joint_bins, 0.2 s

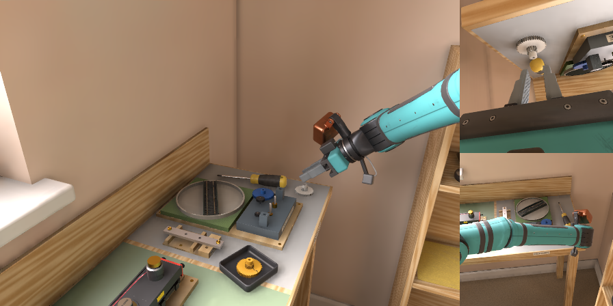R joints 70 12 109 59 54 -102, 459 -627 52, 75 -3 -67, 4 100 0, 23. Camera 338 214 494, 34 -84 -42, -93 -37 -1

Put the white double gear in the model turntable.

128 129 130 131 126 123 54
